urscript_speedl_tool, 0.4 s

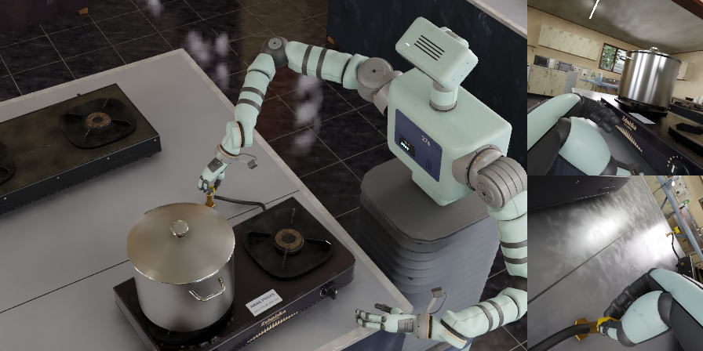R -131 1444 1462, -3 99 16, -84 7 -54, 4, tips 11 30 104, 15 44 102, 4 50 104. L 274 1402 1005, -64 38 67, 77 31 56, 55, tips 13 -6 105, 18 -73 105, 3 -73 105. Camera 1524, 1 69 73, 100 -1 0

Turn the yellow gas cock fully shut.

speedl(in_tool([-0.002, 0.010, 0.000, 0.07, 0.29, 0.65]), a=5) # right
rq_move(255) # right
set_thumb([0.000, 0.000, 0.000]) # right
set_index([0.000, 0.000, 0.000]) # right
set_middle([0.000, 0.000, 0.000]) # right
speedl(in_tool([-0.001, 0.000, -0.001, 0.00, 0.00, 0.00]), a=5) # left
rq_move(82) # left
set_thumb([0.000, 0.000, 0.000]) # left
set_index([0.000, 0.000, 0.000]) # left
set_middle([0.000, 0.000, 0.000]) # left
